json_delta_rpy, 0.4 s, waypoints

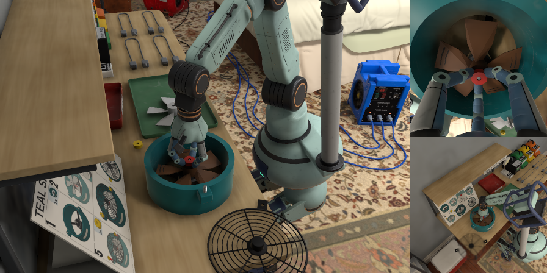R 357 232 87, 0 -1 -100, 50 -87 1, 22, tips 0 -18 146, 16 10 146, -17 9 146. Base. Camera 530 974 772, -22 -75 -62, -96 27 1

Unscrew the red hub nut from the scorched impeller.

{"arm": {"position": {"x": 0.5, "y": -0.4, "z": 0.6}, "rotation": {"roll": 0.4, "pitch": 0.4, "yaw": 53.7}, "grip": 0.05, "thumb": {"thumb_x": 0.0, "thumb_y": 20.9, "thumb_z": -11.4}, "index": {"index_x": -24.8, "index_y": -15.6, "index_z": -17.1}, "middle": {"middle_x": 26.0, "middle_y": -11.3, "middle_z": -16.1}}, "base": {"forward": 0.0, "left": 0.1, "turn_left": 0.0}}
